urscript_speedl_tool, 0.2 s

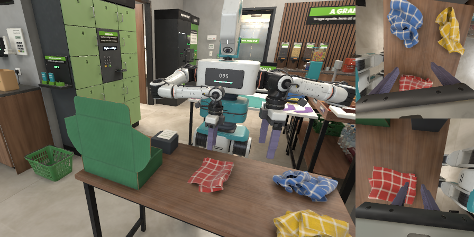R 176 460 827, -1 100 0, 46 0 89, 42. L 358 376 667, 0 100 0, -15 0 -99, 110. Base. Camera 558, 1 36 93, 100 -2 0

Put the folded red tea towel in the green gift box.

speedl(in_tool([-0.103, 0.007, 0.093, 0.00, -0.01, -0.07]), a=5) # right
rq_move(171) # right
speedl(in_tool([0.000, 0.000, 0.000, 0.00, 0.00, 0.00]), a=5) # left
rq_move(35) # left
set_base([0.000, 0.000, 0.00])
